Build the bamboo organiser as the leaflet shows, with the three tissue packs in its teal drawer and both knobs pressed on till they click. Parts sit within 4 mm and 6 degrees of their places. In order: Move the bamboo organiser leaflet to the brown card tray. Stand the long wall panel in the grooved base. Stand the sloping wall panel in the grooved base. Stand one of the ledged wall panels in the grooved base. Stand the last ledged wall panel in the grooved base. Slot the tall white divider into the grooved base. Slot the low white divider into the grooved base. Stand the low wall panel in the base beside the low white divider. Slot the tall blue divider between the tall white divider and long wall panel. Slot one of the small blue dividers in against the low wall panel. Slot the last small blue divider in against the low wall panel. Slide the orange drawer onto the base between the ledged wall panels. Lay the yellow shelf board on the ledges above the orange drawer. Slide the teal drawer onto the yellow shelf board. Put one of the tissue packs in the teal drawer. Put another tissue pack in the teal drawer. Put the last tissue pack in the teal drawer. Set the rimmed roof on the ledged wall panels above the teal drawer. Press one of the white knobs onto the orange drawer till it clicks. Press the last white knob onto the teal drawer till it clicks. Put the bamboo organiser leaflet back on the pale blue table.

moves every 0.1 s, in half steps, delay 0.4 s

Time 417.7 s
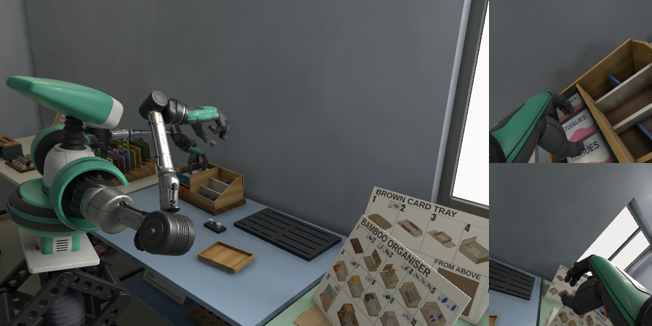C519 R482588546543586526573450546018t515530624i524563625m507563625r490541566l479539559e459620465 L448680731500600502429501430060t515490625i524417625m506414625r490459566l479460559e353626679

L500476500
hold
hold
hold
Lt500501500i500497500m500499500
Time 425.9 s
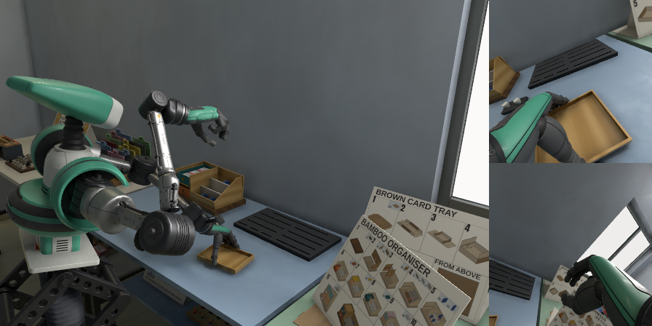C519 R482588546543586526573450546018t515530624i524563625m507563625r490541566l479539559e460620465 L488707588522596485443501418096t517522618i521391623m504393625r488393621l472395601e406647637

L501494502
L501486502e504488502
L500476500r500502500l500499500e505484504
L500464500e504480507
L499452503
L496444512500496500500t500488503i500505501m500508500r500502501
L493442523501492502500t502491503m500503500r500502500l500501501
L490444537501490502500t502506499i500490497m500500499l500502501
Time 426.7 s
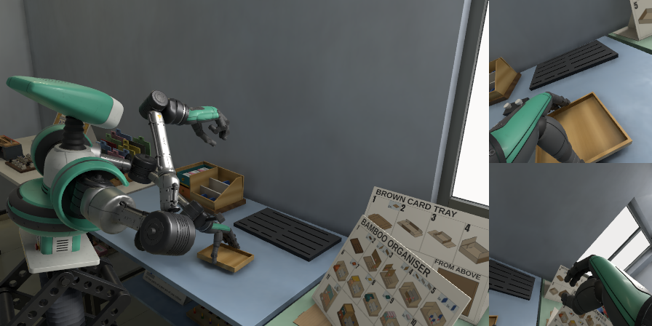C519 R482588546543586526573450546018t515530624i524563625m507563625r490541566l479539559e460620465 L489704588522596486443501418096t515521618i521394624m504394625r487393622l472395602e407645637

L490464530500492500500t501505501i500491498m500504500r500504500l500504503
L495486515i500493498r500504500l500504502
Lt500498501i500497498m500505500r500504500l500504502
Lt500495502m500505500r500504500l500499500
L500500500i500496498m500505500r500504500
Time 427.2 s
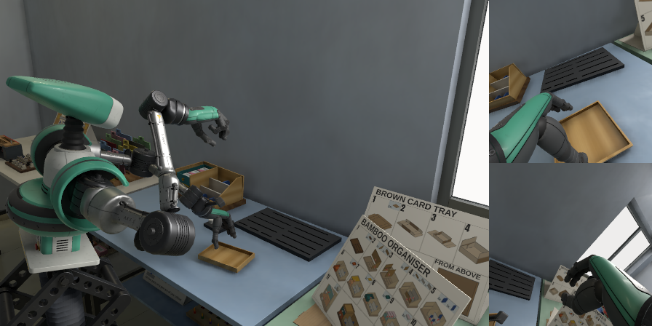C519 R482588546543586526573450546018t515530624i524563625m507563625r490541566l479539559e459620465 L487691592522597487447501415089t515509622i521408628m504401626r488397622l472395602e406640641

Lt500495502i500491498m500505500r500504500l500499500
Lt500492501m500505500r500504500l500504502
Lt500494500m500505500r500504500
Lm500505500r500504500l500502501
Lt500497500m500505500r500504500l500502501
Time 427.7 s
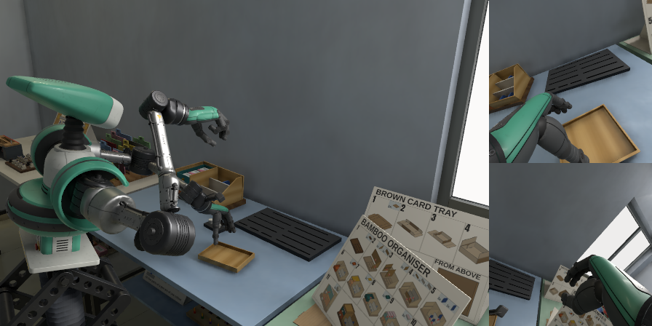C519 R482588546543586526573450545018t515530624i524563625m507563625r490541566l479539559e459620465 L487689594523596487448501414088t515510624i521405627m504409625r488403622l472399604e406640643

Lt500495500m500505500r500505500l500502501
Lt500495500m500505500r500505500l500503501
Lt500496500m500505500r500505500l500504502
Lt500496500m500505500r500505500l500502501
Lt500495500m500505500r500505500l500505502
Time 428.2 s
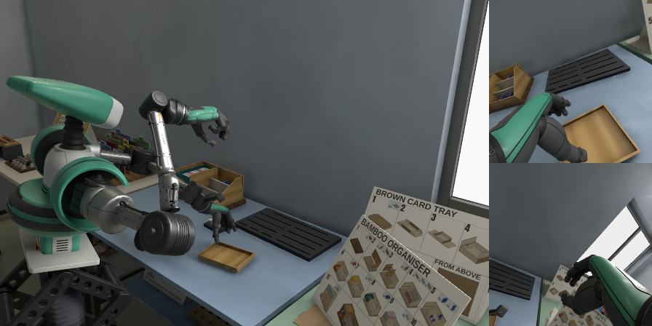C519 R482588546543586526573450546018t515530624i524563625m507563625r490541566l479539559e459620465 L487689594523596487448501414080t515502624i521398626m504416625r488409622l472403606e406640643

Lm500505500r500505500l500508502
Lt500496500m500505500r500505500l500504501
Lt500496500m500505500r500505500l500504500
Lt500496500m500505500r500505500l500504500
Lt500496500m500505500r500505500
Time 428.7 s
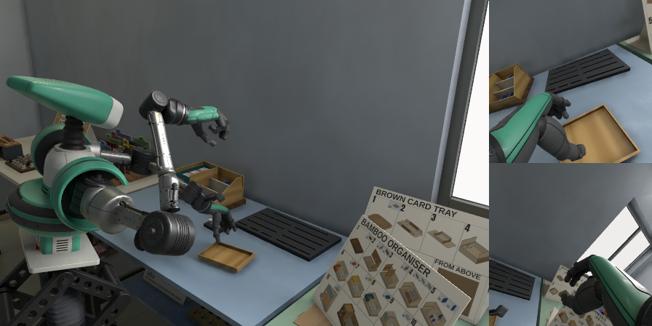C519 R482588546543586526573450546018t515530624i524563625m507563625r490541566l479539559e459620465 L487689594523596487448501414068t515495624i521398625m504424626r488417622l472408608e406640643

Lt500496500m500505500r500505500l500504500
Lt500496500m500505500r500505500l500504500
Lt500496500m500505500r500505500
Lt500496500m500506500r500505500l500504500
Lt500496500m500506500r500505500
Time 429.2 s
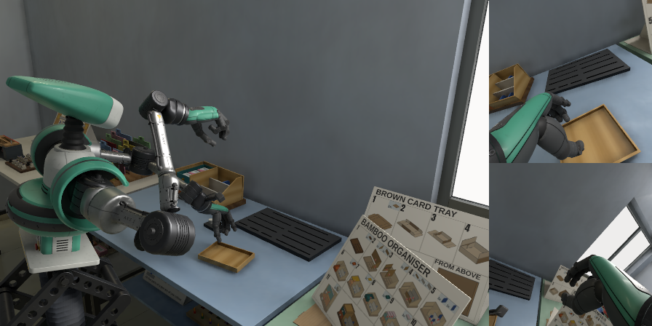C519 R482588546543586526573450546018t515530624i524563625m507563625r490541566l479539559e459620465 L487689594523596487448501414059t515489624i521398625m504432626r488425622l473417610e406640643

Lt500496500m500506500r500505500l500504500
Lt500496500m500506500r500506500l500504500
Lt500496500m500506500r500506500l500504500
Lt500496500r500506500l500504500
Lt500496500r500506500l500504500
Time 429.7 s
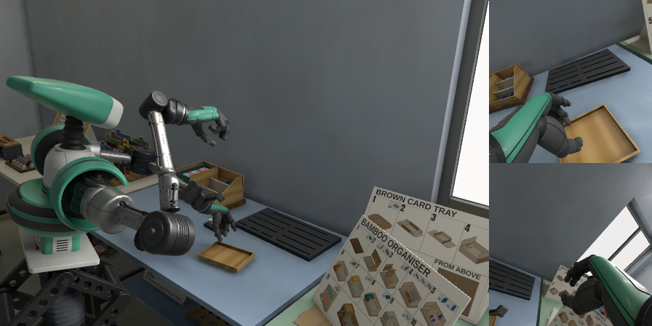C519 R482588546543586526573450546018t515530624i524563625m507563625r490541566l479539559e459620465 L487689594523596487448501414048t515483624i521398625m504441626r488433622l473423609e406640643

Lt500495500r500506500l500504500
Lt500495500r500506500l500505500
Lt500495500m500501500r500505500l500505500
Lt500495500l500505500
Lt500495500l500506500
